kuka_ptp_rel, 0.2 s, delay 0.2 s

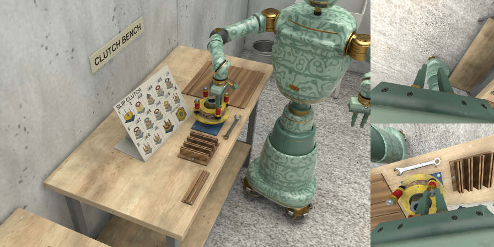R joints 87 30 -83 74 -133 112 83, 560 -200 161, 0 0 -100, 97 23 0, 16. L joints 86 80 -76 118 132 -118 -77, 371 391 215, 0 0 -100, 42 -91 0, 27. Torso joints 405. Base. Camera 1834 631 1273, -60 -49 -63, -63 78 -1

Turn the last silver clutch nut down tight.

R: PTP_REL {A1 -1.57, A2 -0.66, A3 2.81, A4 -0.50, A5 -3.56, A6 2.90, A7 20.82}
R: GRIP(0.0)
